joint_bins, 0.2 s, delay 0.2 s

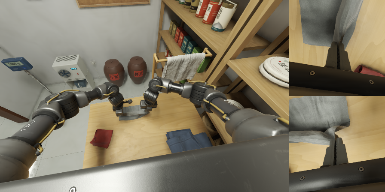R joints 56 15 -79 80 -75 -33 144, 496 -84 909, 8 11 -99, 2 -99 -11, 2. L joints 61 10 -93 63 -69 -22 50, 515 110 866, 0 0 -100, -100 0 0, 3. Torso joints 938. Base. Head -9 54. Camera 122 -11 1623, 58 -9 -81, -15 -99 0

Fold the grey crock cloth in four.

120 129 126 136 130 120 133 6 127 130 129 133 127 126 131 9 128 128 128 128 128 128
